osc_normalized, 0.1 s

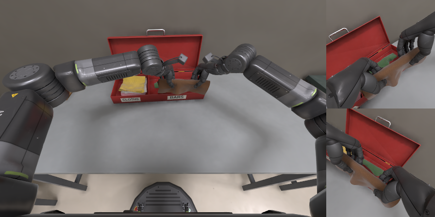R 556 -159 1017, -2 28 -96, 98 22 4, 19, tips 20 32 124, 23 68 126, 4 63 126, -13 60 121, -28 59 109. L 552 -43 1017, 0 -28 -96, -99 16 -5, 11, tips 20 -36 123, 20 -67 126, 4 -58 125, -12 -53 121, -28 -57 110. Base. Head 0 49. Camera 86 -1 1397, 64 0 -77, 0 -100 0

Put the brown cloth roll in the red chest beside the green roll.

[0.090, 0.029, 0.008, 0.000, -0.001, 0.009, 0.91, 0.000, 0.000, 0.000, 0.000, 0.000, 0.000, 0.000, 0.000, 0.000, 0.000, 0.000, 0.000, 0.000, 0.000, 0.000, 0.089, 0.028, 0.010, 0.001, -0.002, 0.005, 1.00, 0.000, 0.000, 0.000, 0.000, 0.000, 0.000, 0.000, 0.000, 0.000, 0.000, 0.000, 0.000, 0.000, 0.000, 0.000, 0.000, 0.000, 0.000, 0.000, 0.000]
